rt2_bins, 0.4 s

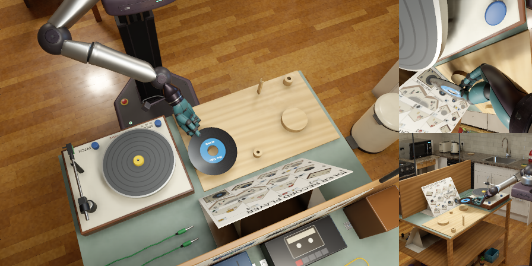R 592 72 105, 91 40 -5, -5 -2 -100, 0, tips 15 38 124, 24 50 125, 6 50 125, -10 41 58, -22 40 53. Base. Camera 1055 -77 1161, -40 13 -91, 33 94 0

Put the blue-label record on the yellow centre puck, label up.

0 114 78 173 130 124 98 255 128 128 128 128 128 128 128 128 128 128 128 128 128 129 127 128 128 128
